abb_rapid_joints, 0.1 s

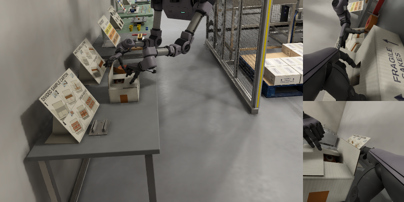R joints -2 8 107 42 -47 -16, 533 -200 124, 34 42 -84, 88 17 44, 96, tips 15 -38 107, 29 132 104, 5 133 105, -19 133 102, -45 123 84. L joints 31 -8 70 54 -82 -111, 609 15 131, 46 -42 -78, 31 90 -30, 46, tips 15 -5 124, 24 -88 125, 5 -44 74, -11 -40 66, -27 -37 59. Torso joints 518. Base. Camera 1638 1346 814, -60 -66 -46, -71 70 -7
T_ROB_R: MoveAbsJ [-1.6,7.7,106.8,41.7,-46.5,-15.9], vmax, fine, tool0;
T_ROB_R: g_MoveTo 96.0;
T_ROB_R: Set_thumb [15.1,-37.5,106.9];
T_ROB_R: Set_index [29.0,132.2,104.5];
T_ROB_R: Set_middle [5.0,133.2,105.0];
T_ROB_R: Set_ring [-19.0,133.2,101.8];
T_ROB_R: Set_little [-44.6,123.3,84.0];
T_ROB_L: MoveAbsJ [31.1,-7.7,69.9,54.2,-82.3,-111.0], vmax, fine, tool0;
T_ROB_L: g_MoveTo 46.3;
T_ROB_L: Set_thumb [15.3,-4.8,123.8];
T_ROB_L: Set_index [24.3,-88.5,125.5];
T_ROB_L: Set_middle [5.0,-43.7,73.8];
T_ROB_L: Set_ring [-11.3,-40.3,66.0];
T_ROB_L: Set_little [-27.0,-37.2,59.2];
Set_torso [518.3];
Set_base [0.0,0.0,0.0];

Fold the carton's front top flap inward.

T_ROB_R: MoveAbsJ [-5.3,1.5,111.4,33.4,-51.1,-16.7], vmax, fine, tool0;
T_ROB_R: Set_thumb [15.0,-37.5,106.8];
T_ROB_R: Set_index [28.9,132.9,104.0];
T_ROB_R: Set_middle [5.0,133.4,104.7];
T_ROB_R: Set_ring [-18.8,132.7,101.3];
T_ROB_R: Set_little [-44.6,125.2,81.1];
T_ROB_L: MoveAbsJ [30.7,-7.5,69.5,55.1,-82.1,-111.2], vmax, fine, tool0;
T_ROB_L: g_MoveTo 44.2;
T_ROB_L: Set_thumb [20.3,-7.8,124.8];
T_ROB_L: Set_index [24.4,-88.3,125.5];
T_ROB_L: Set_middle [5.0,-43.0,73.3];
T_ROB_L: Set_ring [-11.4,-40.3,65.5];
T_ROB_L: Set_little [-27.2,-37.1,59.3];
Set_base [-0.1,0.1,0.0];
